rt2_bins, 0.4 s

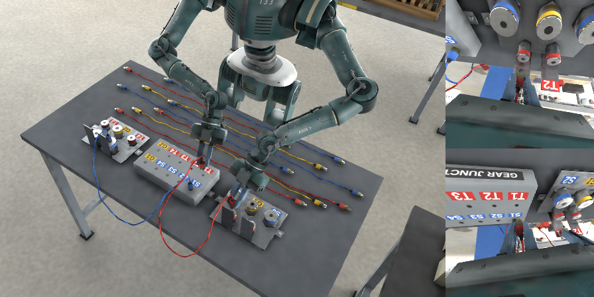R 532 100 114, 62 19 -77, -31 95 -1, 15. L 604 268 115, 62 -11 -77, 18 98 1, 16. Base. Camera 1171 571 1069, -57 -35 -74, -55 83 3

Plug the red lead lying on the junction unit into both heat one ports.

0 127 128 125 128 128 128 255 128 128 125 128 128 128 255 128 128 128
